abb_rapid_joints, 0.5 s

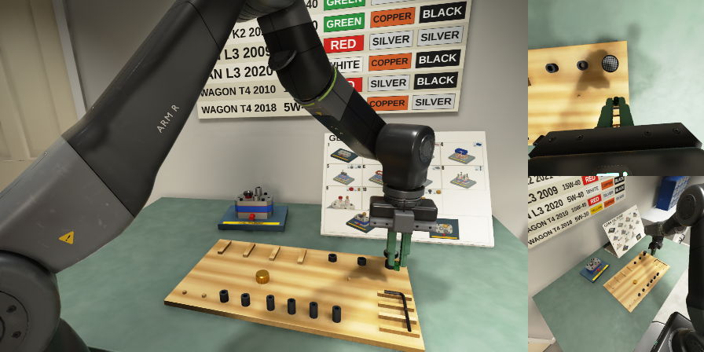R joints 39 54 71 0 55 -35, 475 -417 74, 0 0 -100, -6 -100 0, 10. Torso joints 529. Base. Camera -94 -308 410, 93 25 -28, 24 -97 -5
MoveAbsJ [38.7,53.5,71.2,0.2,55.3,-35.5], vmax, fine, tool0;
g_MoveTo 10.0;
Set_torso [529.1];
Set_base [0.0,0.0,0.0];

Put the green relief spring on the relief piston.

MoveAbsJ [28.0,50.2,69.6,0.0,60.4,-26.6], vmax, fine, tool0;
g_MoveTo 6.1;
